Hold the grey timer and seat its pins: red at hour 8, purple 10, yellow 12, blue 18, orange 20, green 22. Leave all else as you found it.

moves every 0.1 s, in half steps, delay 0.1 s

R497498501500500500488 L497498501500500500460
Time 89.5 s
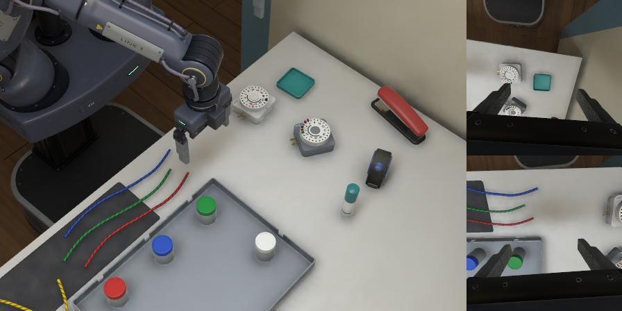C555 R484763442500600500563500577110e415671460 L521737516500600500563500577110e468663573

R501500503503504499500 L499500496500498500460
R508500507509512499500 L501504490500492500460
R518502510516520497500 L504510482500486500460
R523504514520526496500 L508512477500484500460
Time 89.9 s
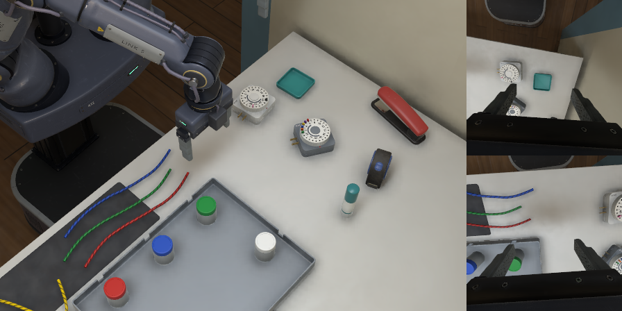C555 R485763443501600504568496574098e415672460 L522738515500600500560500580083e469663572

R525504514523530495500 L508514475500482500460
R527504515523530495500 L509512473501480498460
R527502515523530495500 L508514475501480498467
R526502517523530493500 L508514475500480500500
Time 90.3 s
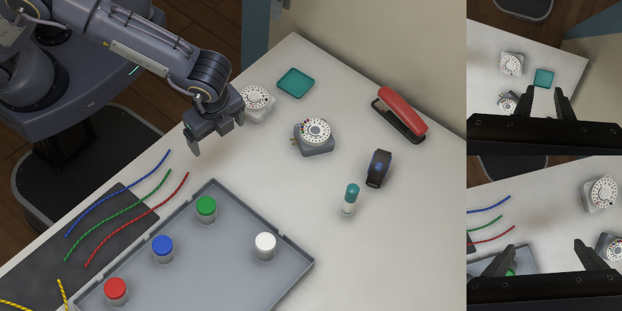C555 R491764446506598519581484556098e418675456 L524741510500600500549500587025e473664567

R527502515521530492500 L508514475498482499500
R527504515523530495500 L509512473498480499500
R527502515523530495500 L509512473500480500500
R527502513523530495500 L511514474500480500500
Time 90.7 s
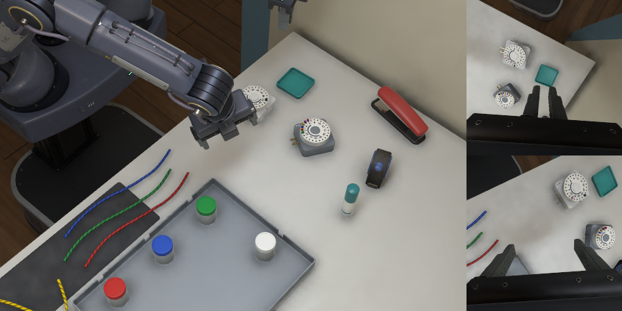C555 R497765449515593533590473534098e419678453 L526744504500600500536500593014e476666563

R529502514523532495500 L508514475500480500500
R529502514523532493500 L508514475500480500500
R527500513523530493500 L508514475500482500500
R527500513523530495500 L509514473498482499500
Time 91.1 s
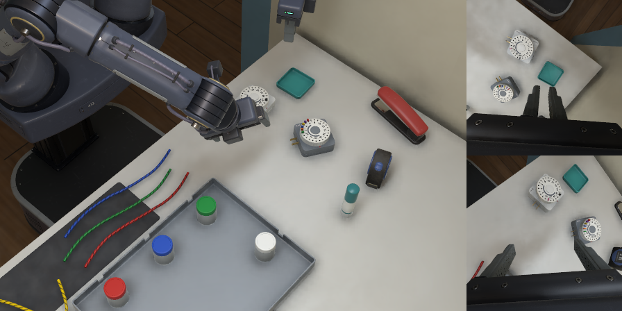C555 R504765452528586543594466507098e420680450 L529747499499600500522500597014e479668557

R529500514523530495500 L508512475498480499500
R529500514523530495500 L508512475501480498500
R528500511523530495500 L508514475501482498500
R528502509523530495500 L509514473500482500500
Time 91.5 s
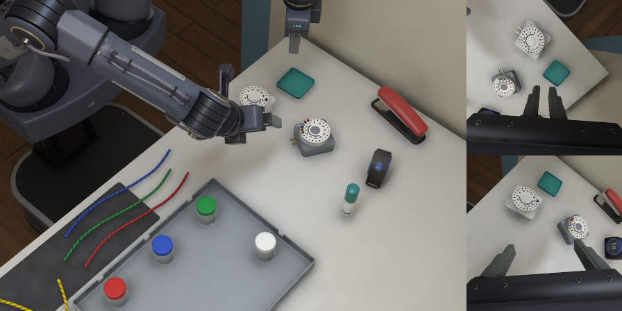C555 R510766455540577549591464481098e420682447 L531750494500600500509500600014e481670552

R528502511523530493500 L511514474500480500500
R528502511523530493500 L509514473500480500500
R528500509523530495500 L508512475498480499500
R530500510523530495500 L508512475498480499500
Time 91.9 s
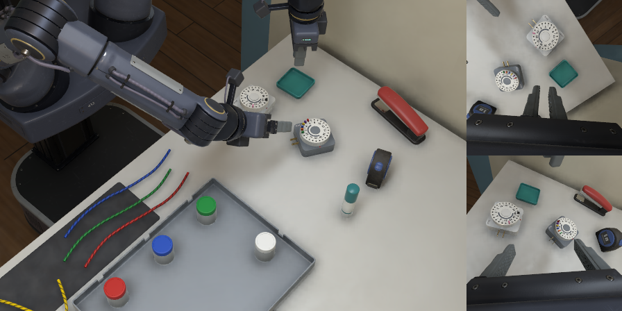C555 R516766457554567551583466456098e420684443 L533753488500600500494500600014e484672546

R530502512523530495500 L510514476500480500500
R528504511523530495500 L509514473500482500500
R529504508523532495500 L509514473500482500500
R527504507521530492500 L508514475501480498500
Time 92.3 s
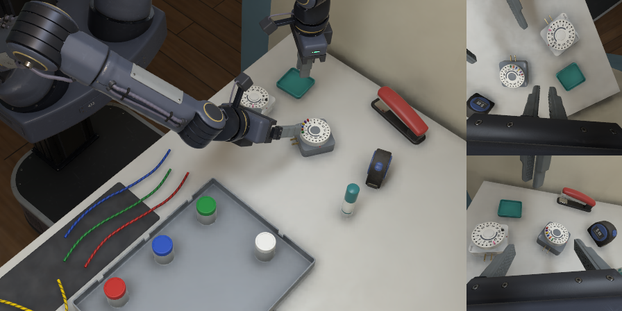C555 R523767459567557548570473434098e420687440 L535756482499600500481500598014e486676540

R527506507521530492500 L508514475501480498500
R527508509523530495500 L509514473498480499500
R529512508523532495500 L510514476498480499500
R529514508523530495500e495576437 L510514476500480500500
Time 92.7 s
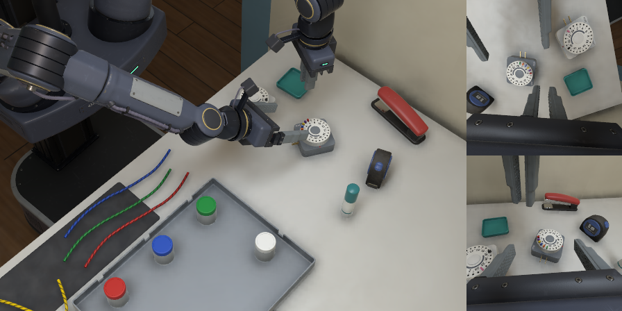C555 R529769460579547540553482417098e420693434 L538760477500600500467500594014e487679535

R522518511522526497500e505560460 L508512477500484500500
R516514508518520497500e525508514 L506508481500486500500
R515508505512520496500e535484541 L504506487500488500500
R517506499510520495500 L504506487500490500500
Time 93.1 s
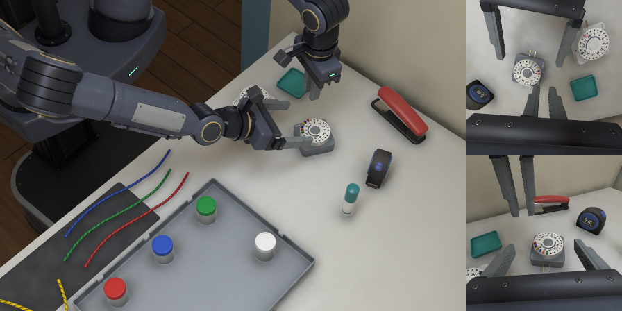C555 R534773462586540532537494407098e422702428 L540762472500600500455500589014e489683530

R513510500512518496500 L502506488500490500500
R511506499509512497500 L501504490499492497500
hold
L500500500500500500500
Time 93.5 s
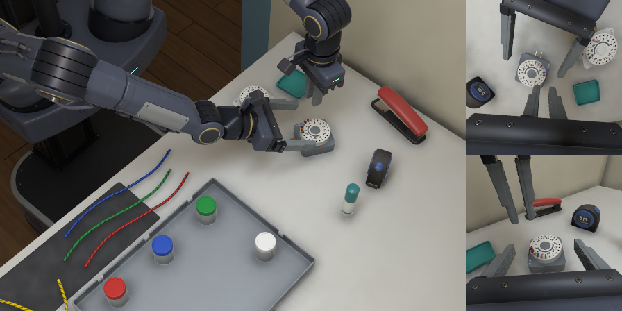C555 R537774461590536525526500404098e427700434 L540764470500600500450500587014e489685527

hold
hold
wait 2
R497498503 L496496501
L495496503
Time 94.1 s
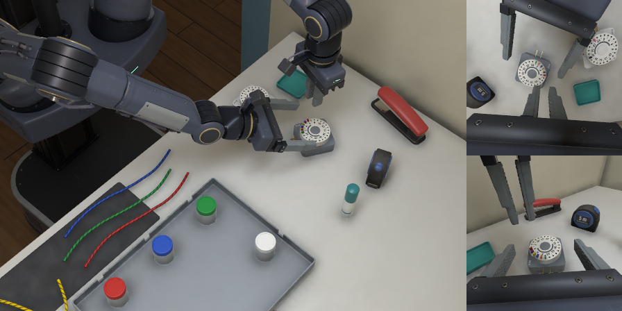C555 R537774461590536525526500404098e427700434 L541764470500600500450500587014e490685527

hold
R497498501500502500500
hold
hold
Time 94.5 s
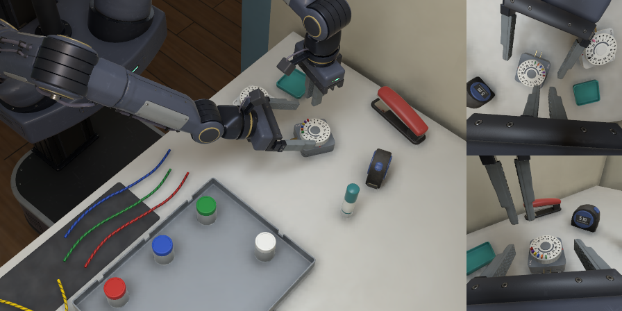C555 R537774462590536524526500403098e427700435 L540764470500600500450500587014e489685527

R498504499 L498506499
R500514500 L498516499
R502526501 L497528501
R504534501 L499536502
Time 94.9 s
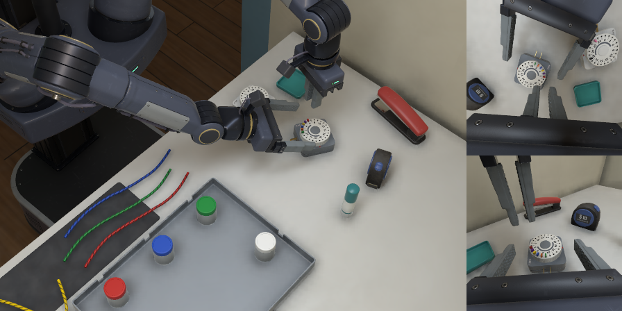C555 R537776462590536524526500403098e428700435 L540766470500600500450500587014e490686527

R506536502 L497540501
R506536502 L497540501
R503530503 L497532501
R502520501 L499522502
